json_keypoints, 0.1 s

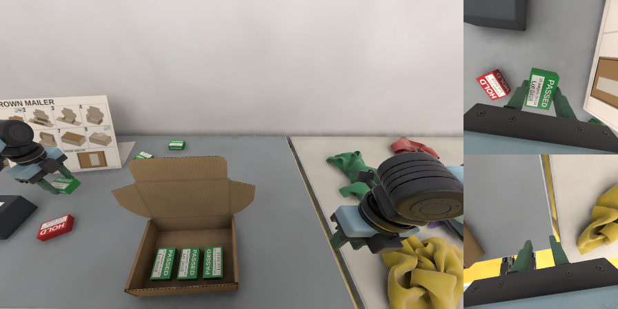R 333 -254 131, 0 0 -100, 0 -100 0, 35. L 540 576 76, 0 0 -100, 99 -14 0, 48. Base. Head 0 42. Camera 197 0 519, 74 0 -67, 0 -100 0
{"right": {"points": [333.2, -254.1, 251.1, 332.8, -226.6, 131.2, 333.0, -281.2, 131.1]}, "left": {"points": [540.4, 576.0, 195.8, 573.9, 571.5, 75.8, 507.0, 580.9, 75.8]}, "base": [0.0, 0.0, 0.000], "head": [-0.002, 0.731]}

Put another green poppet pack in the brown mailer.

{"right": {"points": [333.0, -254.2, 251.2, 332.7, -226.7, 131.3, 332.8, -281.3, 131.2]}, "left": {"points": [527.4, 559.1, 200.8, 554.7, 554.0, 80.8, 500.2, 564.5, 80.8]}, "base": [-0.1, 0.1, 0.000]}
